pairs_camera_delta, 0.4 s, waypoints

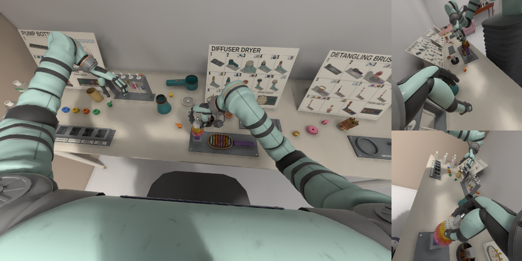R 3 -28 520, -17 63 76, -78 -56 28, 30, tips 12 15 104, 18 56 105, 3 58 105. L -345 -157 565, 3 74 67, -99 9 -6, 54, tips 13 -6 105, 18 -72 105, 4 -73 105. Base. Camera 629, 0 -46 -89

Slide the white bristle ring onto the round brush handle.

R: position x=+0 y=+5 z=+10 rotation rx=+0.2 ry=+0.1 rz=+0.0 grip=+1 thumb thumb_x=+0 thumb_y=-1 thumb_z=+0 index index_x=+0 index_y=+2 index_z=+0 middle middle_x=+0 middle_y=+1 middle_z=+0 | L: position x=+0 y=+0 z=+0 rotation rx=+0.0 ry=-0.1 rz=+0.0 grip=+1 thumb thumb_x=+0 thumb_y=+0 thumb_z=+0 index index_x=+0 index_y=+0 index_z=+0 middle middle_x=+0 middle_y=+0 middle_z=+0 | base forward=+0 left=+0 turn_left=+0.0
